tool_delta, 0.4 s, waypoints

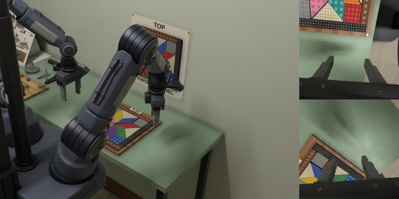R 66 870 1233, 0 100 0, 13 0 -99, 55. L -288 870 1378, 0 100 0, -60 0 -80, 68. Camera 991, 3 54 84, 100 -5 0

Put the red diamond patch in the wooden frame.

done
